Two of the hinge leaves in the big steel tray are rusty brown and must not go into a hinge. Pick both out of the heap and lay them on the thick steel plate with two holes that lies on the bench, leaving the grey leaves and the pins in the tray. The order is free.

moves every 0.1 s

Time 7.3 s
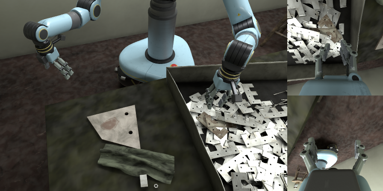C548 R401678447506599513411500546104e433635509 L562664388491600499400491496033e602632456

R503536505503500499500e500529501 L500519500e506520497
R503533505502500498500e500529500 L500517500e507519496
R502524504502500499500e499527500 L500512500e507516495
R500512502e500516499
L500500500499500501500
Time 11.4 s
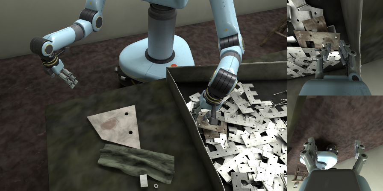C548 R402692449508598517411499546104e434648509 L552684388487598511403485517023e590647453

L502472496492507500500
L502469498492503500500
L500475499494500500500
L500486499496500501500
hold
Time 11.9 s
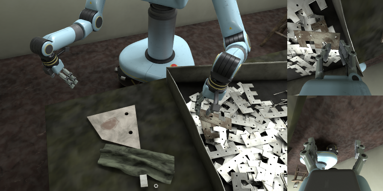C548 R402692449508598517411499546104e434648509 L553672387487599501404487525023e595644452

L501499500500500500500
hold
hold
L500493500497500500500
L499485499494500500500
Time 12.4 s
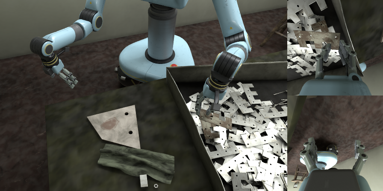C548 R402692449508598517411499546104e433648509 L553671386486599499404487525023e596644452

L499473499490500501500
L498464498488499502500
L493461498488495503500
L485464496489489505500
L475475495491483507500
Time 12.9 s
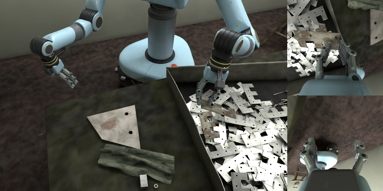C548 R402692449508598517411499546104e433648509 L550655385483596479403488520023e602640451

L468485493493478509500
L461495490496474512500
L457498488499471513500
L455499488502471513500
L455499489504471513500
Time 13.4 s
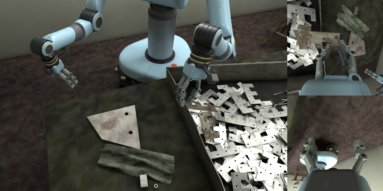C548 R402692449508598517411499546104e434648509 L530651380478591466408469476023e578648451

L456500492506471513500
L458500496508471513500
L459500500509472512500
L461502501511473511500
L464506498514475507500
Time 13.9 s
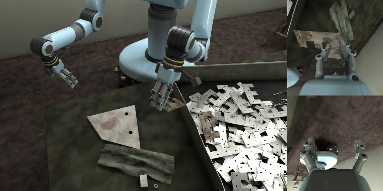C548 R402692449508598517411499546104e434648509 L509651378475591468440459431023e552649451

L467511494517477502500
L469517490520480496500
L470521488522483493500
L474526493521483493500
L478531500517482494500
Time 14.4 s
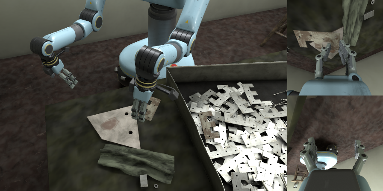C548 R402692449508598517411499546104e434648509 L493661373488599496469492405023e534633442

L480537509511480495500
L481540513507478497500
L480541512504478498500
L482540507502481499500
L485533503501486499500
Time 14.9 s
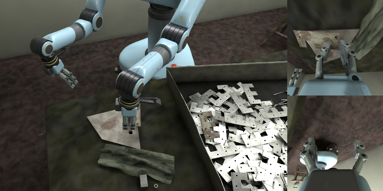C548 R402692449508598517411499546104e434648509 L482682378493600506505507400023e527629443

L491526500501491500500
L496516499
L499510500
hold
hold
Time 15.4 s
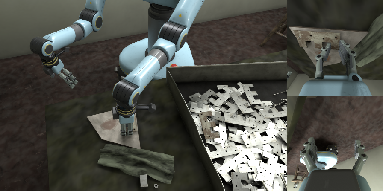C548 R402692449508598517411499546104e434648509 L480690378493600507513508401023e525627442

hold
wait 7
L501500500
L501502500
L500503500
L500504500
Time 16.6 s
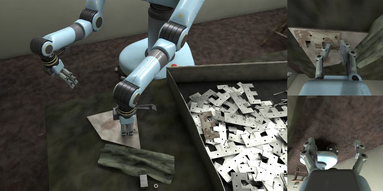C548 R402692449508598517411499546104e434648509 L480691378493600506513507401023e525627442

L500506501
L500500501
L501499502
hold
L500505504
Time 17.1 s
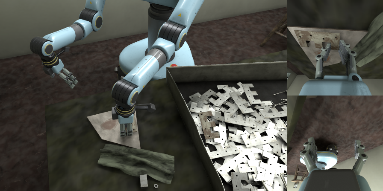C548 R402692449508598517411499546104e433648509 L479691377493600505513506401023e525627442

hold
L500499501
L500500501500500500511
hold
hold
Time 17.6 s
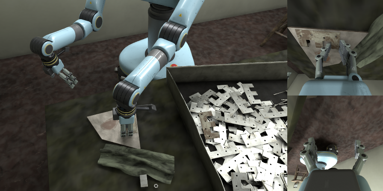C548 R402692449508598517411499546104e433648509 L480691378493600506513507401026e525627442

hold
hold
hold
L500496500
L501492500
L505484501500503500500
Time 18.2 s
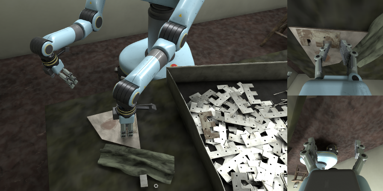C548 R402692449508598517411499546104e433648509 L480690378493600507513508401034e525627442

L511478502499506500500
L521474503498512500500
L531474505497518500500
L538475506493523500500
L541477506490525501500
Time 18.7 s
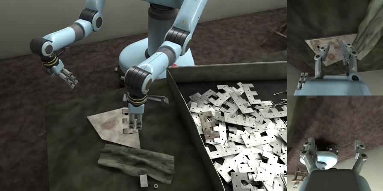C548 R402692449508598517411499546104e433648509 L491677379494600502489501401034e532638447

L539479502488525502500
L535480494489523501503
L528482483494522499500
L523483472500521497500
L520484465504521494500
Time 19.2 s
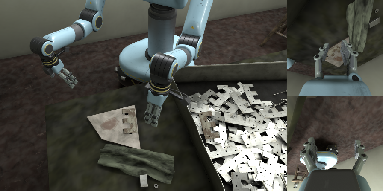C548 R402692449508598517411499546104e433648509 L506668376491599490453487412037e544642445

L521485467505520492500
L526488479499520493500
L534491493492520495500
L541496508485521496500
L545498519482521497500
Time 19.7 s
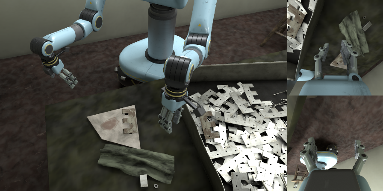C548 R402692449508598517411499546104e434648509 L522662366498599486422490438037e552639440

L547500528484522497500
L547500532487522495500
L545500534492521493500
L543502535497519491500
L539509532502517490500
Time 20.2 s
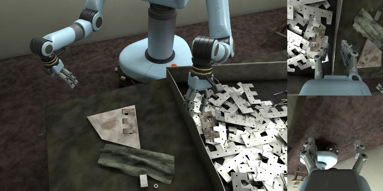C548 R402692449508598517411499546104e433648509 L543662379498594467405487471037e585651456

L533517527505515491500
L524525520508511493500
L516529513510507495500
L509526507509504497500
L505518503506502499500
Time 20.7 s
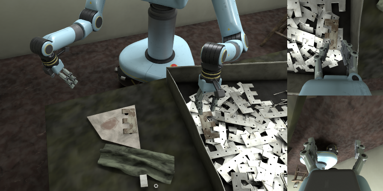C548 R402692449508598517411499546104e433648509 L556673390504597477400502491037e597650462

L502509502503501500500
L500503501
hold
hold
L500504501503500499500
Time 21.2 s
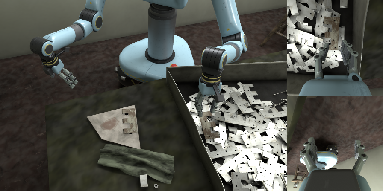C548 R402692449508598517411499546104e434648509 L557677390504598481400502492037e597650462

L501510501507500499500
L501518501511500500500
L501523502513499500500
L501523503511500499500
L501519502507500499500
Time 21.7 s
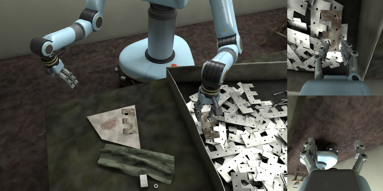C548 R402692449508598517411499546104e434648509 L557685391505600497400504492037e590651459

L501513501504500500500
L500510501
L500506500
L501504500
hold
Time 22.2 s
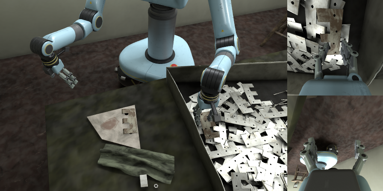C548 R402692449508598517411499546104e434648509 L558691391505600502400505493037e589652460

hold
hold
L500501500500500500478
hold
hold
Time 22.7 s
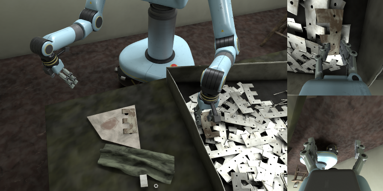C548 R402692449508598517411499546104e433648509 L558691391505600502400506493028e588652460

L500500501
hold
hold
hold
hold
L500499500497500500500
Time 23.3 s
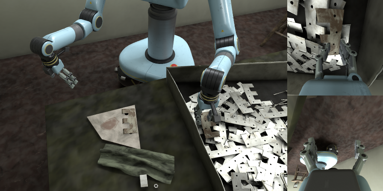C548 R402692449508598517411499546104e434648509 L558691391505600502400505493027e589652460

L499498499493500501500
L499496498489500501500
L498494497486500501500
L497490498488500501500
L497485499492500501500
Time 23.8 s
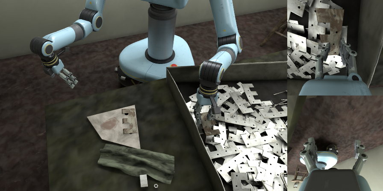C548 R402692449508598517411499546104e433648509 L557689390504599485400503492027e593653465

L497477499496500501500
L498472499498500500500
L499473499
L500479500
L500488500
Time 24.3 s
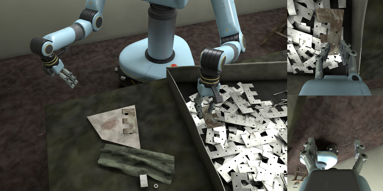C548 R402692449508598517411499546104e434648509 L556677390503598481400502492027e595651462

L501495500
hold
hold
L500493500498500500500
L499486500495500501500
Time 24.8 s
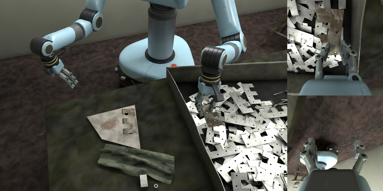C548 R402692449508598517411499546104e434648509 L556675390504598480400502492027e596650461

L497476499490500501500
L495470498485500502500
L487468498481499504500
L477472498478499506500
L464482498479499508500
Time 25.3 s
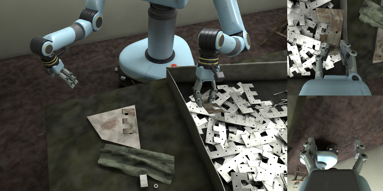C548 R402692449508598517411499546104e433648509 L552663389500591458400496491027e599651465

L454491498482499510500
L447497499488499512500
L445499501495499511500
L444502502503499509500
L444505502510499507500
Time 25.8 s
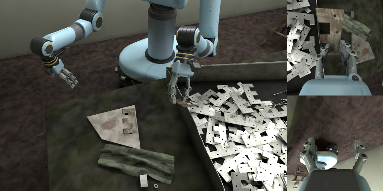C548 R402692449508598517411499546104e434648509 L528659388486579440403476491027e568663475

L445509503517499504500
L446513503522499500500
L447516501524499496500
L449517498525498494500
L450517496523497494500
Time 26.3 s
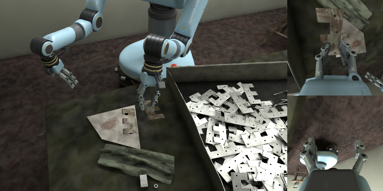C548 R402692449508598517411499546104e434648509 L500666389487594470404481481027e535652465

L452516496519497494500
L453517501515497495500
L454519506511497498500
L455521509507496500500
L456522510504496502500
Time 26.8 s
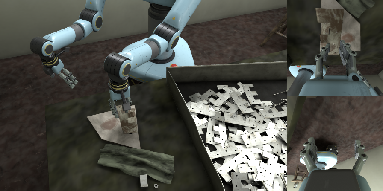C548 R402692449508598517411499546104e434648509 L473677390497600500404497472027e519635454

L460522508503496502500
L467523504502497502500
L479521501501498502500
L488518500500498502500
L496513499
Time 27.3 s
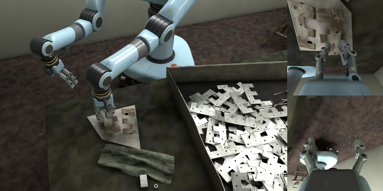C548 R402692449508598517411499546104e434648509 L458687393496600504405497468027e512625451

L499508498
L501504499
hold
hold
hold
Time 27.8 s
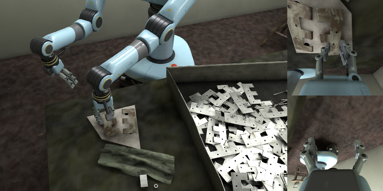C548 R402692449508598517411499546104e433648509 L458690392494600504406496467027e513625450

L501501500
L500502500
L500503500
L500504500
L500505500
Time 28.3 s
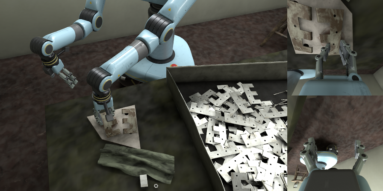C548 R402692449508598517411499546104e433648509 L458691392495600504406496467027e513624450

L500499500
hold
hold
hold
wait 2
L501499500500500500511
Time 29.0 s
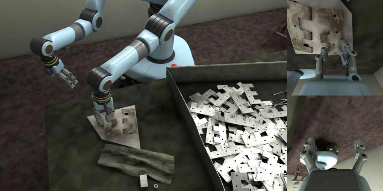C548 R402692449508598517411499546104e433648509 L458691392495600504406496467027e513624450

hold
hold
hold
L500499501
L500496500
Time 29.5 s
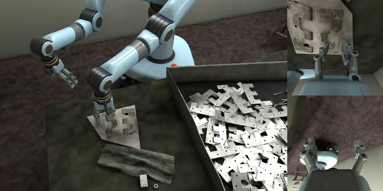C548 R402692449508598517411499546104e433648509 L458691392495600504406496467038e513624450

L500492500
L500487500
L500482501
L500476500
L501471500
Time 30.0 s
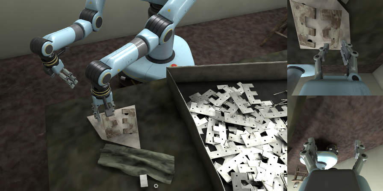C548 R402692449508598517411499546104e434648509 L458682392494600504406496467038e512625451

L501470500
L500474501
L500481500
L500489500
L500495500
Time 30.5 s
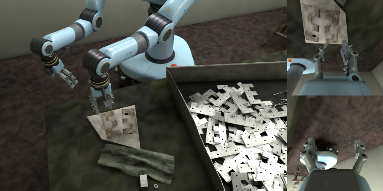C548 R402692449508598517411499546104e433648509 L458673392494600504406496467038e511624451

hold
hold
hold
hold
hold
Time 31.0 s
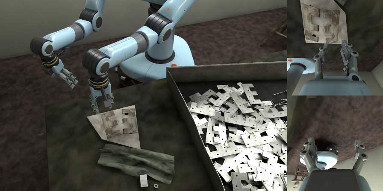C548 R402692449508598517411499546104e433648509 L458672392495600504406496467038e511624451

hold
hold
hold
hold
hold
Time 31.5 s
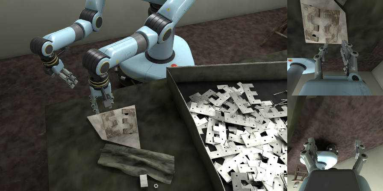C548 R402692449508598517411499546104e433648509 L458672392495600504406496467038e511624451

done
